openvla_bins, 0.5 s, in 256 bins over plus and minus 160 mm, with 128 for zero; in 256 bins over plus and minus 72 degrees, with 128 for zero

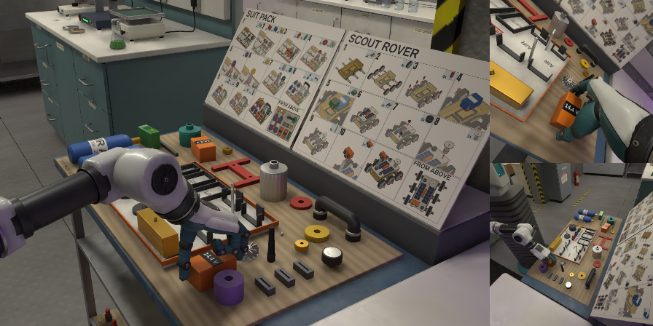R -56 164 870, 0 91 42, 80 -25 54, 87, tips 15 -4 124, 23 98 125, 6 97 125, -10 40 66, -22 39 60. Base. Camera 535, 0 -91 -42

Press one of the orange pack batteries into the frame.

128 128 128 128 128 128 148 129 148 127 128 117 128 128 117 127 128 128 127 128 128 126 128 128 128
